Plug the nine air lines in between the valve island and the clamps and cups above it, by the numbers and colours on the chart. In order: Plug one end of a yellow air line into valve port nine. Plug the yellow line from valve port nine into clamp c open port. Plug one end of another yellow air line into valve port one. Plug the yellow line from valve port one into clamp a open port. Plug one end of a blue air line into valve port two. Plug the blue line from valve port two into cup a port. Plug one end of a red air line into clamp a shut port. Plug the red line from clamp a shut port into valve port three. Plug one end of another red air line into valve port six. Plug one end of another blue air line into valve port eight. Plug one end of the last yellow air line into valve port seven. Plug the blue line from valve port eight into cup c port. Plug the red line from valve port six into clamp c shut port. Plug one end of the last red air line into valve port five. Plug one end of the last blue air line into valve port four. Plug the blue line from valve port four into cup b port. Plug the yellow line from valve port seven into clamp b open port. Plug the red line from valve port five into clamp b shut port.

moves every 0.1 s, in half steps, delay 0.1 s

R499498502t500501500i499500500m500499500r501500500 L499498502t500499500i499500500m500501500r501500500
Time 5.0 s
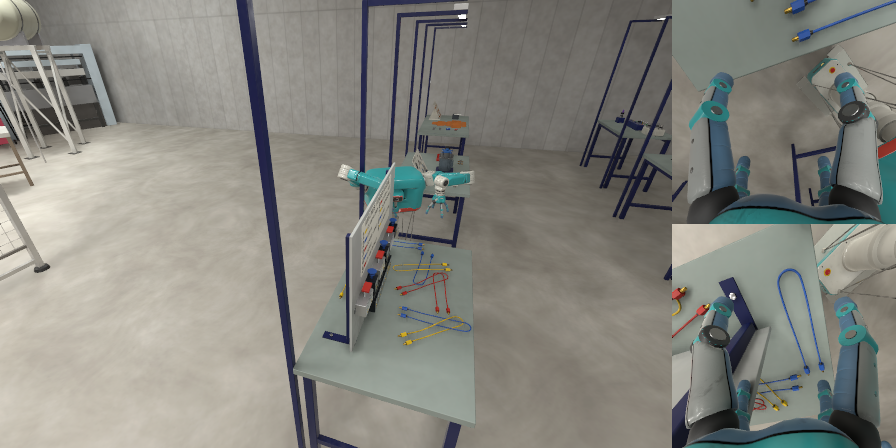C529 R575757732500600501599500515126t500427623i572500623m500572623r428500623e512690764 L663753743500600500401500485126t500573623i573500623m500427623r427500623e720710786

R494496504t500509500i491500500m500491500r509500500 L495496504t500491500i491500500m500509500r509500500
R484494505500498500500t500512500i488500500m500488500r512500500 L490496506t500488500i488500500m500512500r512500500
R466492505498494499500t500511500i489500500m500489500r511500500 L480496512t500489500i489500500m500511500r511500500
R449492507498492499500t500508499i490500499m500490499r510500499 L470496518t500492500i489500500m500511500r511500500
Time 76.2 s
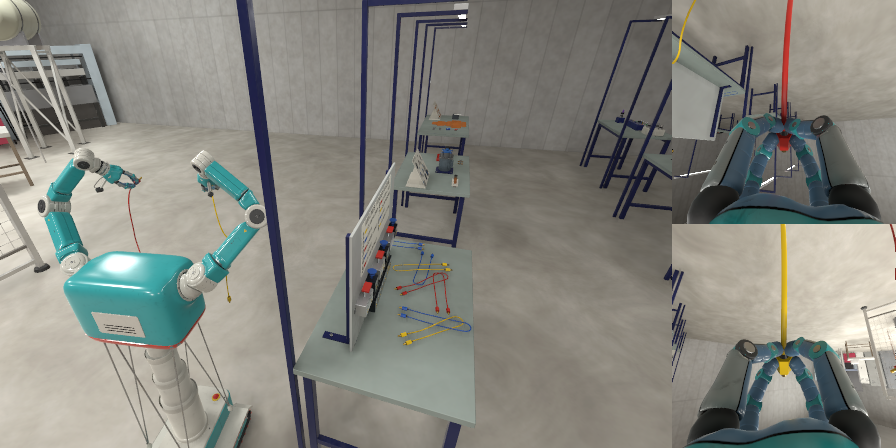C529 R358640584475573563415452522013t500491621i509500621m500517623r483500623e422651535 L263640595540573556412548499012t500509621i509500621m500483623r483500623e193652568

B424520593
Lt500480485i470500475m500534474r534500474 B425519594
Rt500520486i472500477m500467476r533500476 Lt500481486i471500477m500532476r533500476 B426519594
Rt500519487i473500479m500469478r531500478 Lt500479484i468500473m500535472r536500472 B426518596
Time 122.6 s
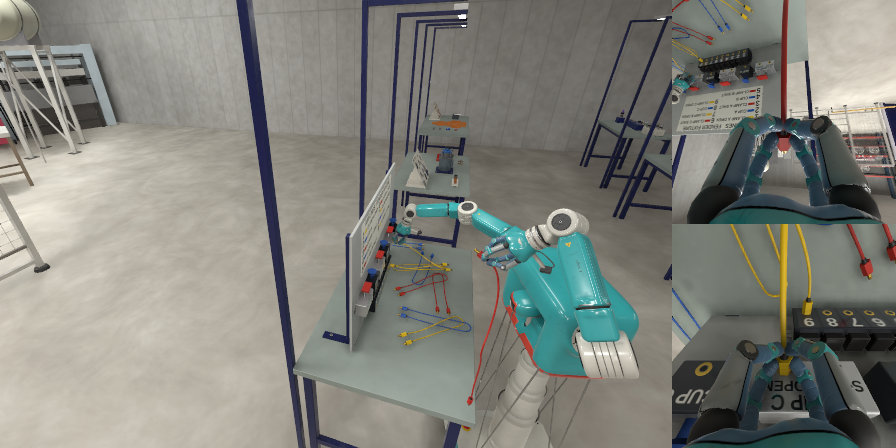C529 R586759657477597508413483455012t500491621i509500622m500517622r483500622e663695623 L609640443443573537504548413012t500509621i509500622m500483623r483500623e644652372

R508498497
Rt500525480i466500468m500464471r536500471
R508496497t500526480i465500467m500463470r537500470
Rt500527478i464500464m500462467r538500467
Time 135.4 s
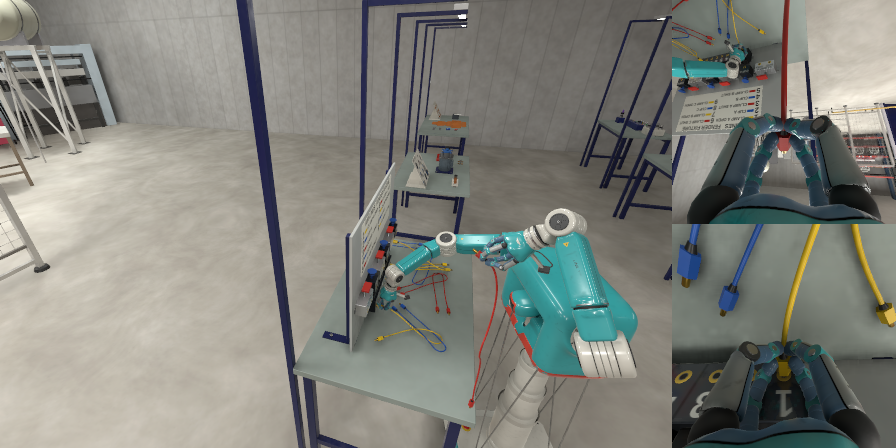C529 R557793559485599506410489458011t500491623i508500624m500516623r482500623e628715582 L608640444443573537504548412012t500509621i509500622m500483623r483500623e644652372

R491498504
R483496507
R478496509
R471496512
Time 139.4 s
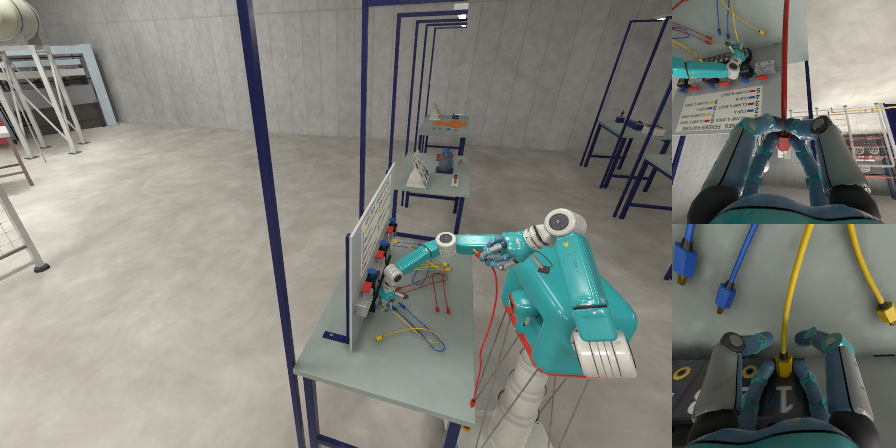C529 R555792560485599506410489458035t500476623i525500623m500524623r475500623e628714580 L608640444443573537505548412012t500509621i509500622m500483623r483500623e644652372

hold
hold
hold
hold
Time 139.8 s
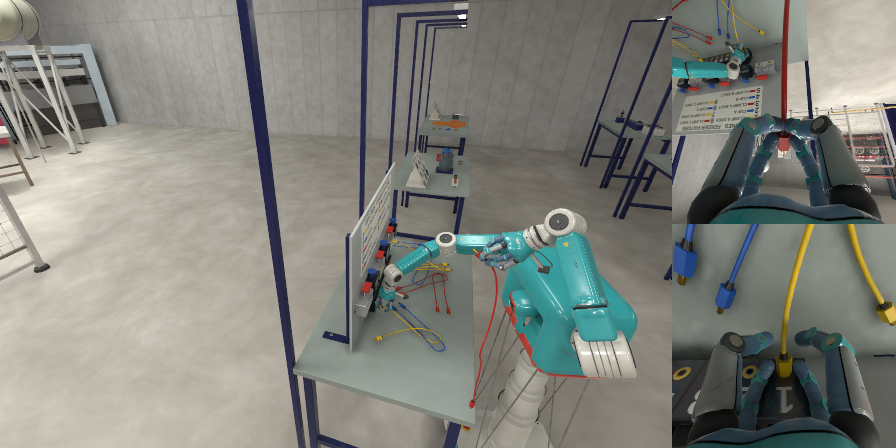C529 R555793560485599506410489458035t500476623i525500623m500524622r475500623e628714580 L608640444443573537505548412012t500509621i509500622m500483623r483500623e644652372

Rm500500501
hold
Rm500501501
hold
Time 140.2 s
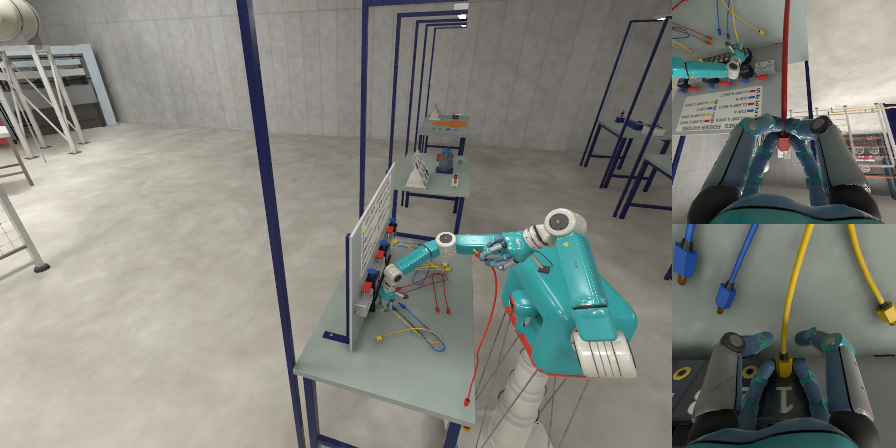C529 R555792560485599506410489458035t500476623i525500623m500524623r475500623e628714580 L608640444443573537505548412012t500509621i509500622m500483623r483500623e644652372

hold
hold
hold
hold
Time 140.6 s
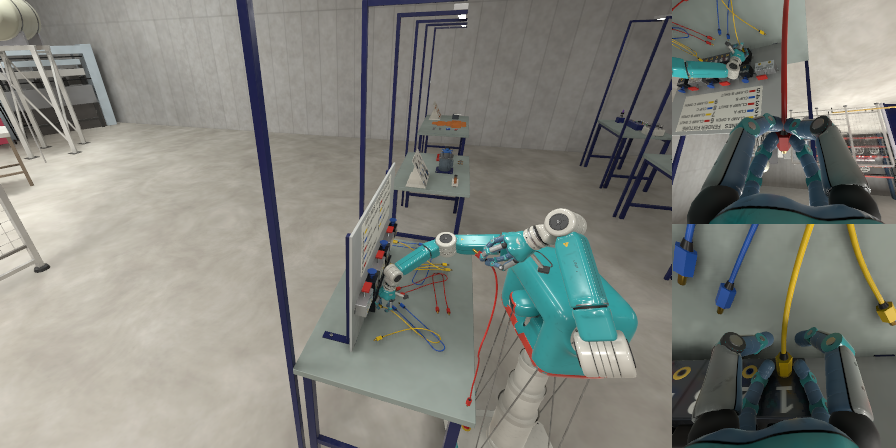C529 R555792560485599506410489458036t500476623i525500623m500525624r475500623e628714580 L608640444443573537505548412012t500509621i510500622m500483623r483500623e644652372

hold
hold
hold
Rm500500499
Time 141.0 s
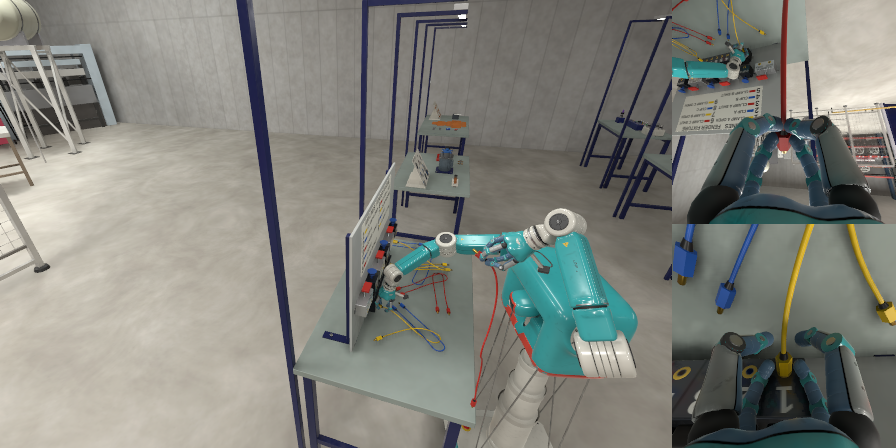C529 R555792560485599506410489458036t500476623i525500623m500525624r475500623e628714580 L608640444443573537505548412012t500509621i509500622m500483623r483500623e644652372

hold
hold
hold
hold
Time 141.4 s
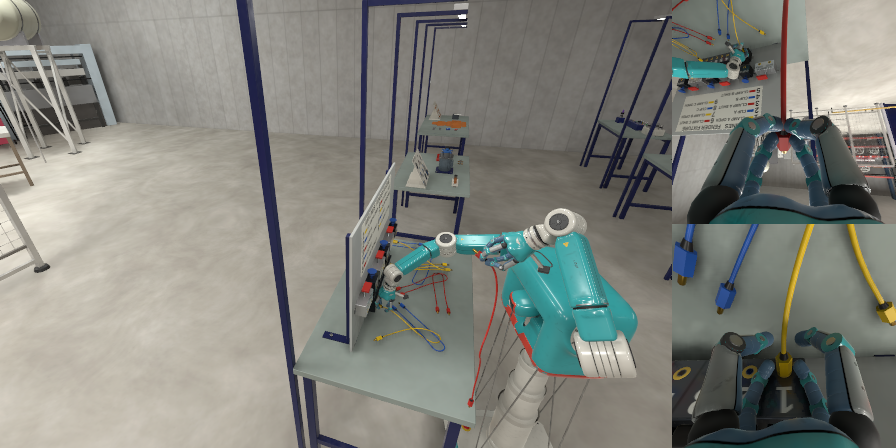C529 R555793560485599506410489458035t500476623i525500623m500524623r475500623e628714580 L608640444443573537505548412012t500509621i509500622m500483623r483500623e644652372

hold
Rm500500501
hold
hold
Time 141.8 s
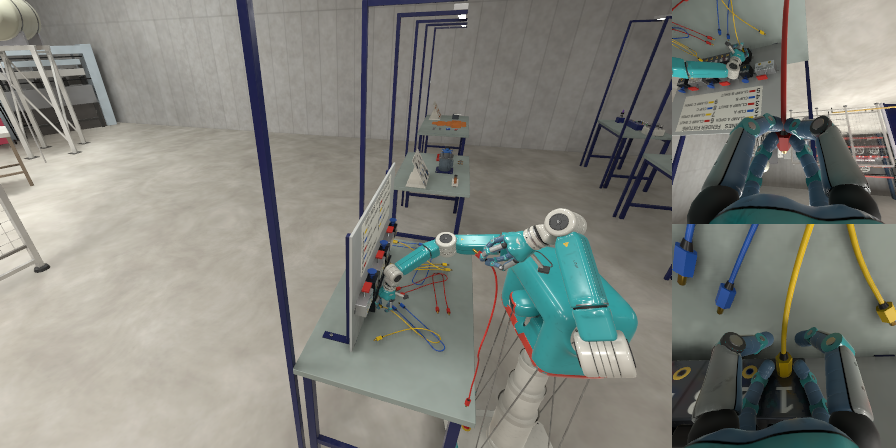C529 R555793560485599506410489458035t500476623i525500623m500524623r475500623e628714580 L608640444443573537505548412012t500509621i509500622m500483623r483500623e644652372

hold
hold
hold
hold
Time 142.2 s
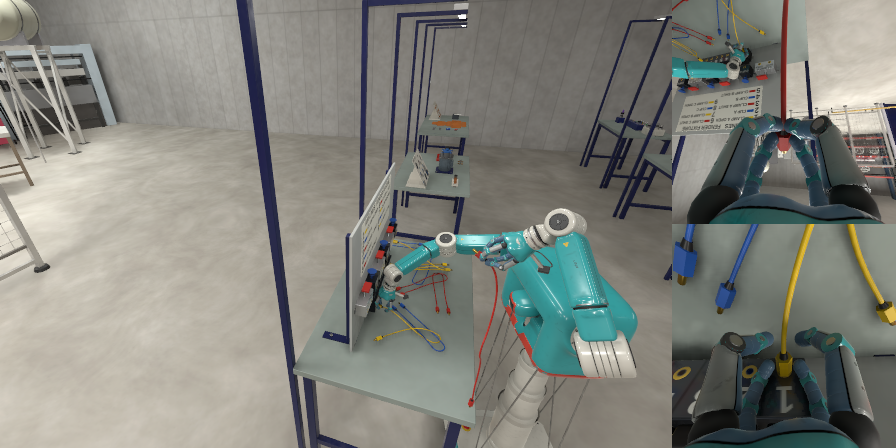C529 R555792560485599506410489458035t500476623i525500623m500525623r475500623e628714580 L608640444443573537505548412012t500509621i509500622m500483623r483500623e644652372

hold
hold
hold
hold
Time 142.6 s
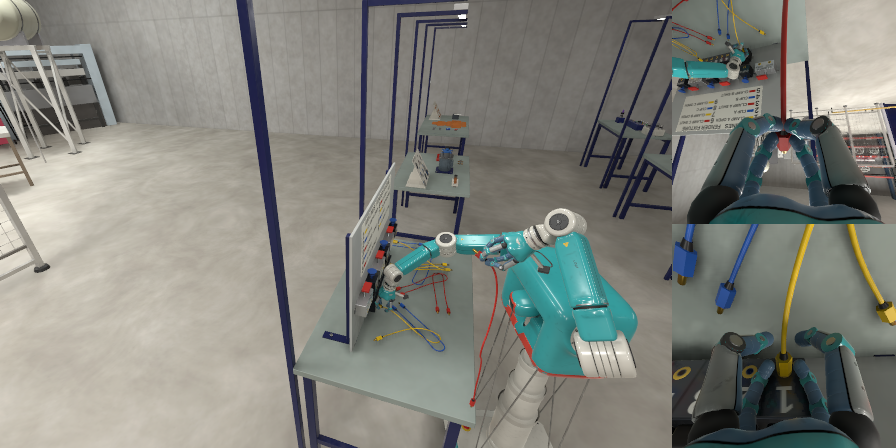C529 R555792560485599506410489458035t500476623i525500623m500524623r475500623e628714580 L608640444443573537505548412012t500509621i509500622m500483623r483500623e644652372

hold
Rm500500499 Li471500477
Lt500481486i470500475m500533476r533500476
Lt500482487i471500477m500531478r531500478
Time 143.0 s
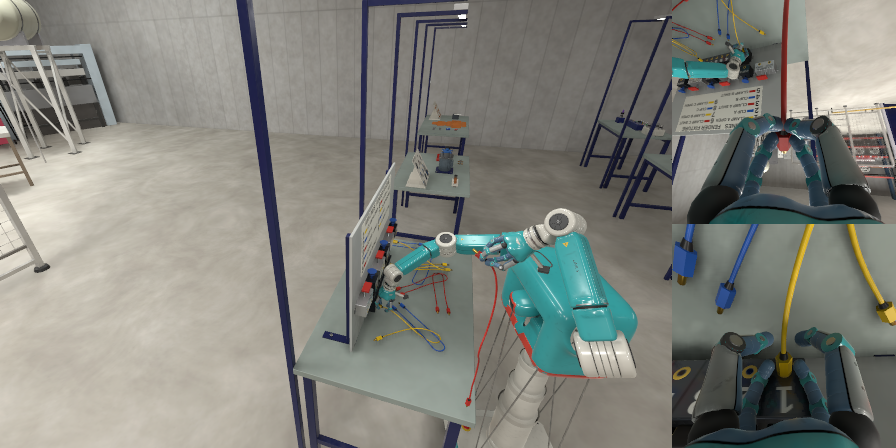C529 R555793560485599506410489458035t500476623i525500623m500524623r475500623e628714580 L608640444443573537505548412012t500509621i510500622m500483623r483500623e644652372

Rm500501500
Lt500480485i468500473m500535474r534500474
Lt500482488i471500477m500531478r531500478
hold
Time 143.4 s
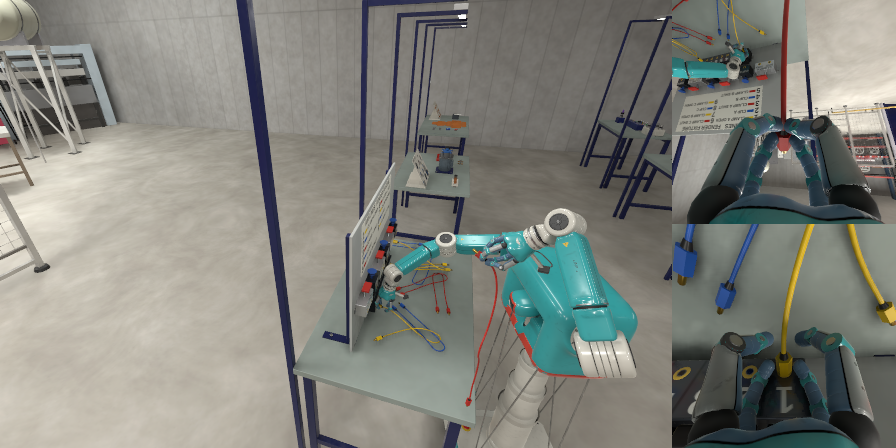C529 R555793560485599506410489458035t500476623i525500623m500524623r475500623e628714580 L608640444443573537505548412012t500509621i509500622m500483623r483500623e644652372

Rm500501501
hold
hold
hold
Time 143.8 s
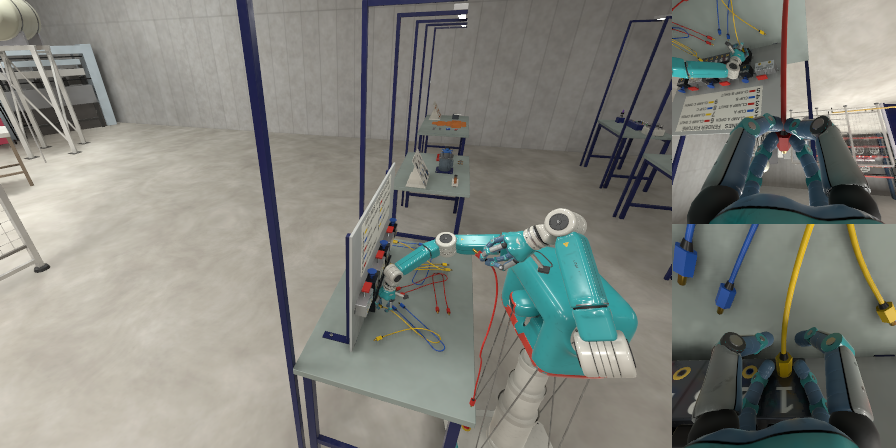C529 R555793560485599506410489458036t500476623i525500623m500525623r475500623e628714580 L608640444443573537505548412012t500509621i510500622m500483623r483500623e644652372

hold
hold
hold
hold
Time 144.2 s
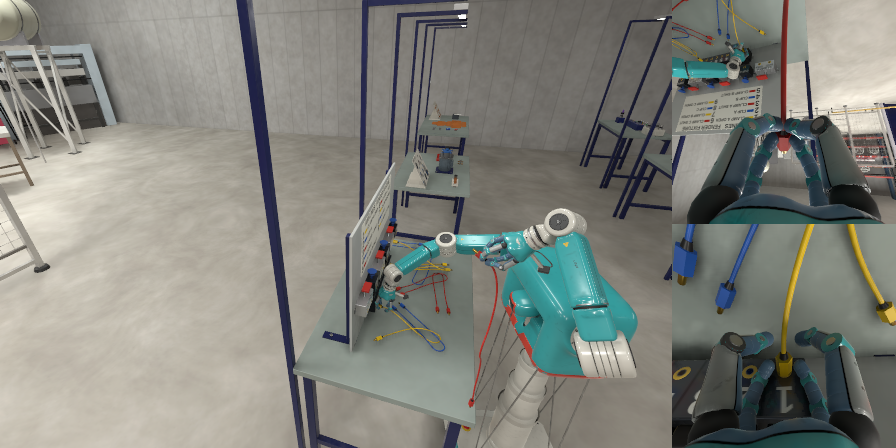C529 R555792560485599506410489458036t500476623i525500623m500525624r475500623e628714580 L608640444443573537505548412012t500509621i509500622m500483623r483500623e644652372

Rm500499500
R503494499t500496500i504500500m500504499r496500500
R508486497
R521474495500498500500i503500500m500504500r497500500
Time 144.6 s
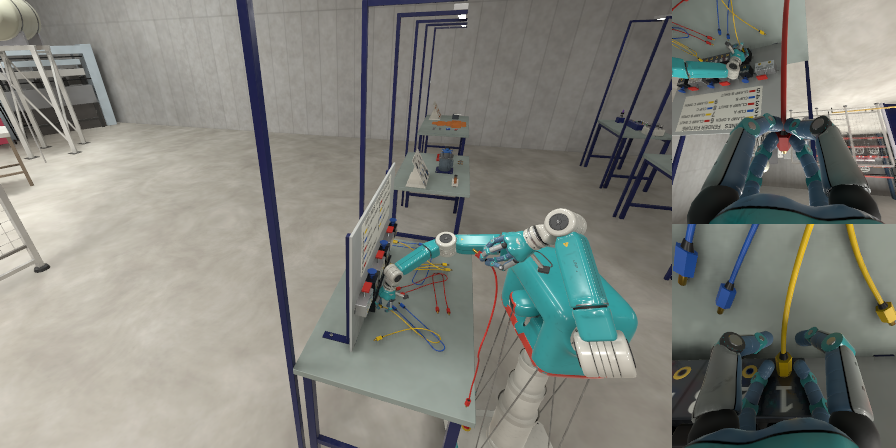C529 R556792560485599506410489458041t500473623i527500623m500527623r473500623e628714581 L608640444443573537505548412012t500509621i509500622m500483623r483500623e644652372

R538466492501496503500m500502500
R556464495502490505500
R575472498503482508500
R578482502502480510500
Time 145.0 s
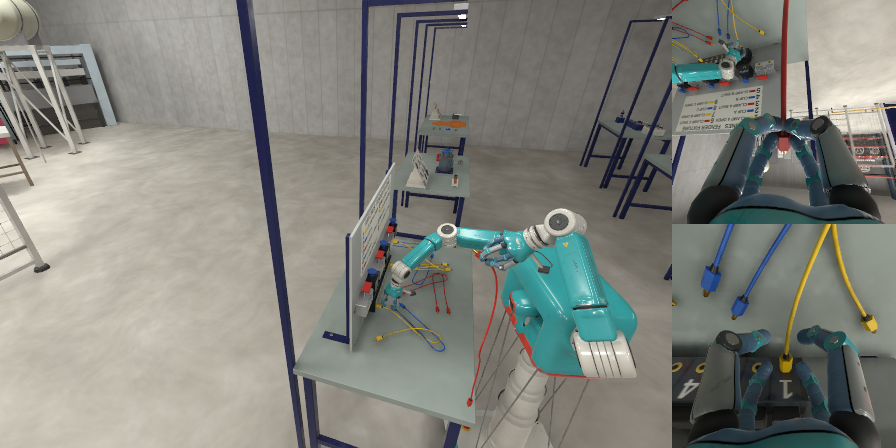C529 R567785559480598506414486451044t500472623i528500623m500529623r472500623e633706594 L608640444443573537504548412012t500509621i509500622m500483623r483500623e644652372

R563490501501484507500e531476550
R538496500500488504500e515484523
hold
hold
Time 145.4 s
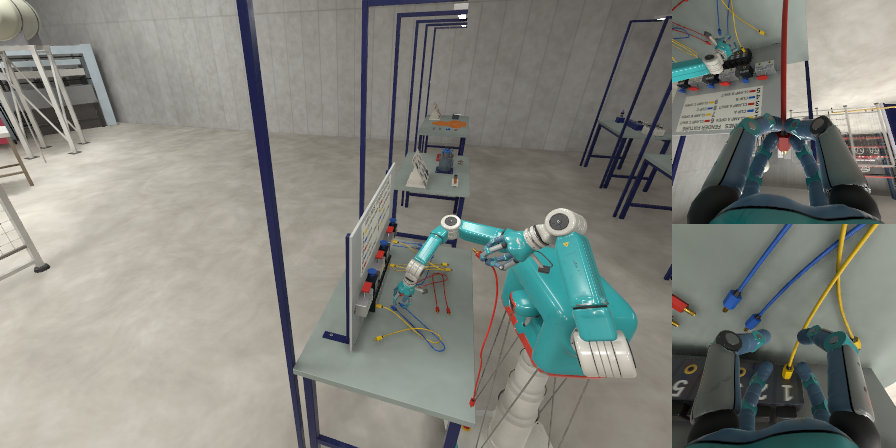C529 R576784559476597504419482444044t500472623i528500623m500529623r472500623e637703601 L608640444443573537504548412012t500509621i509500622m500483623r483500623e644652373

R503498499
hold
R502496501
hold
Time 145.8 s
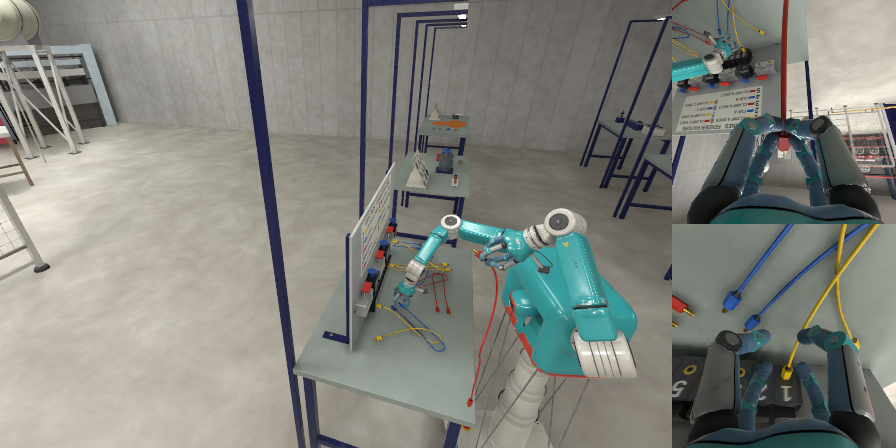C529 R576784559476597504419483444044t500472623i528500623m500529623r472500623e637702601 L608640444443573537505548412012t500509621i509500622m500483623r483500623e644652372

hold
R501496503
hold
hold
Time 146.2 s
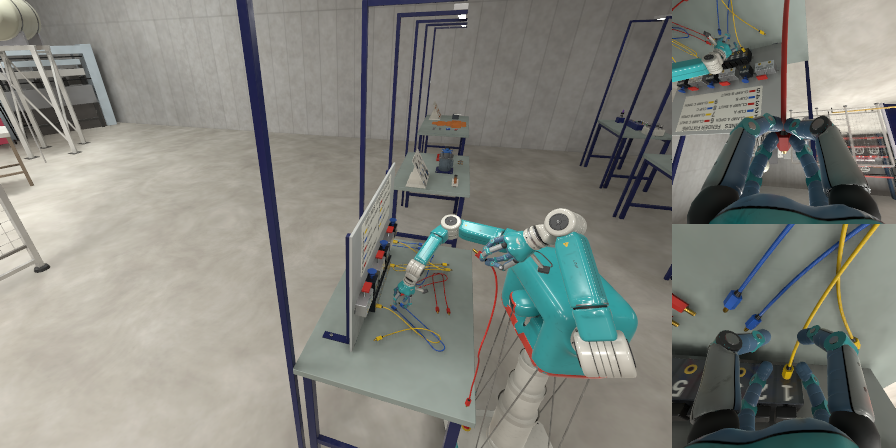C529 R576784559476597504419483444044t500472623i528500623m500529623r472500623e638702601 L608640444443573537505548412012t500509621i509500622m500483623r483500623e644652372

hold
B500500504
B500500515
B500500534
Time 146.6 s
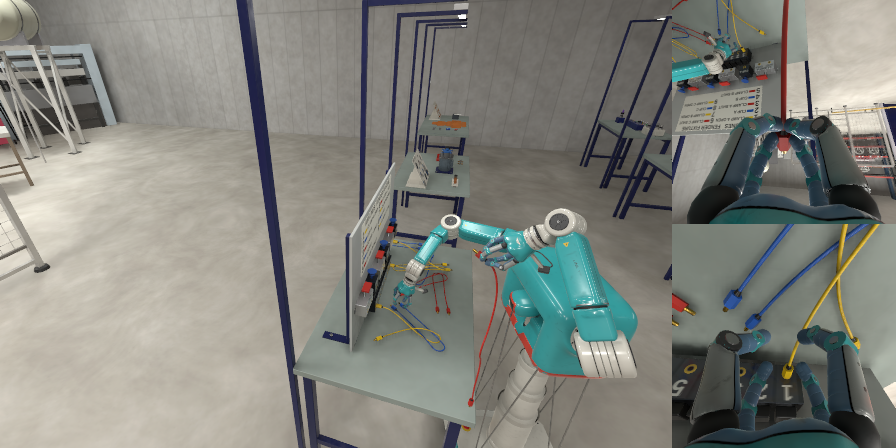C529 R575784559476597504420483443044t500472623i528500623m500529623r472500623e637702601 L608640443443573537505548412012t500509621i509500622m500483623r483500623e645652372

R502496496 L506496496 B500501550
R500496496 B500502559
Lt500481486i470500475m500533476r533500476 B500504561
R498500499 Lt500478483i467500470m500536471r536500471 B500506558
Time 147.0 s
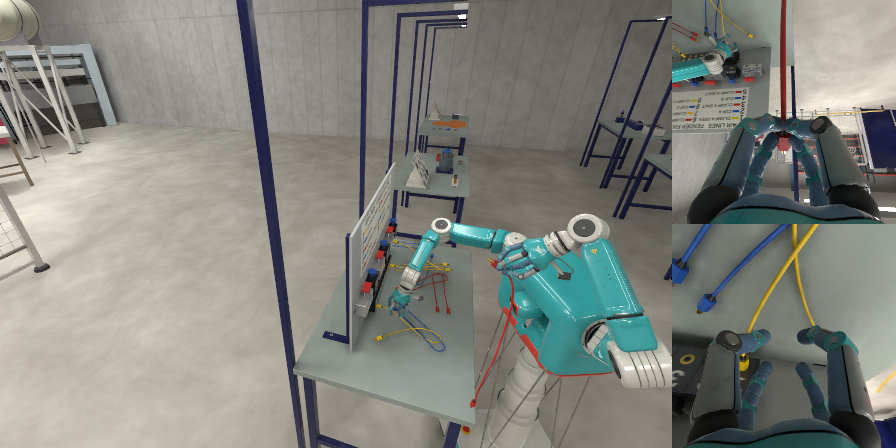C529 R566784540476597501429483432044t500472623i528500623m500529623r472500623e623702593 L616640431438573528518548414012t500509621i509500622m500483623r483500623e659652367

Lt500476481i464500466m500539467r539500468 B500508546
R502498501 Lt500475479i463500463m500540464r540500465 B500510530
hold
R503496504 L501498503i464500464
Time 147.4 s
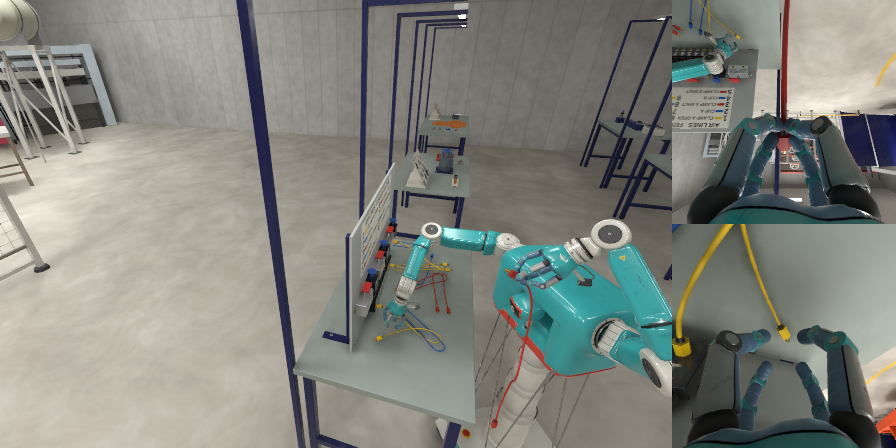C529 R560784525476597498437483424044t500472623i528500623m500529623r472500623e609702582 L622640422435573521527548417012t500508621i509500622m500483623r484500623e675652363

hold
hold
L502498501
hold
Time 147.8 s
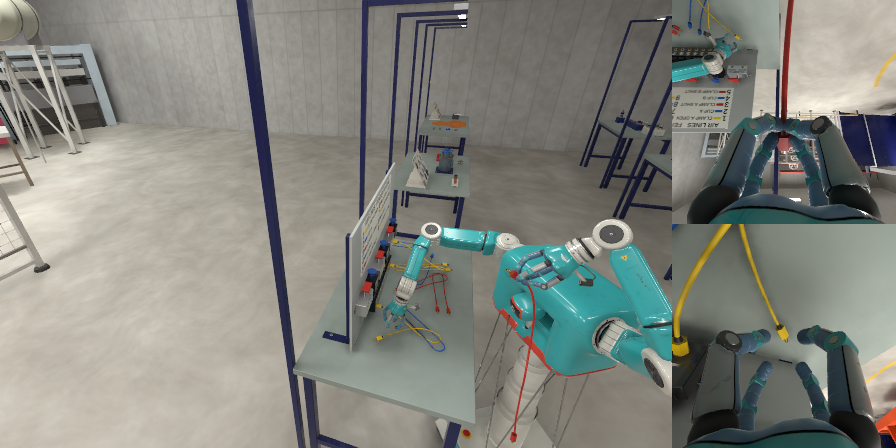C529 R560784525476597498437483424044t500472623i528500623m500529623r472500623e609702582 L622640422435573521528548417012t500508621i509500622m500483623r484500623e677652363

L504496502
hold
hold
R502498501
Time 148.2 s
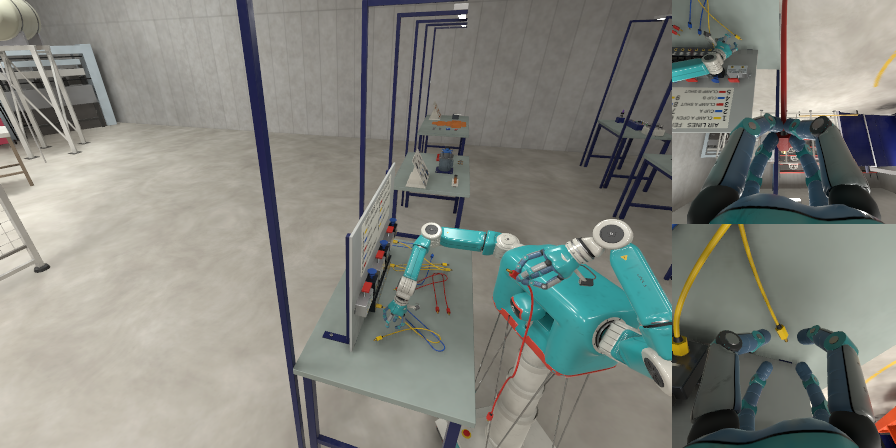C529 R560784525476597498437483424044t500472623i528500623m500529623r472500623e609702582 L622640422435573521528548417012t500508621i509500622m500483623r484500623e677652363

R500498500500498500500 B500500500
R490506502500490500500
R480518503500480500500
R467544508502466501500
